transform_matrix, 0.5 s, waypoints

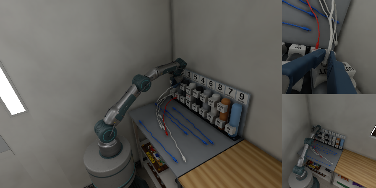R 732 196 199, -1 41 -91, 0 91 41, 12. Base. Camera -30 -898 867, 33 82 -48, 89 -43 -13
matrix: -1.000 0.003 -0.014 0.732 -0.003 0.914 0.406 0.196 0.014 0.406 -0.914 0.199; gripper: 0.012
base: 0.000 0.000 0.000

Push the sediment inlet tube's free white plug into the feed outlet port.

matrix: -1.000 0.008 -0.002 0.747 0.006 0.914 0.406 0.197 0.005 0.406 -0.914 0.199; gripper: 0.002
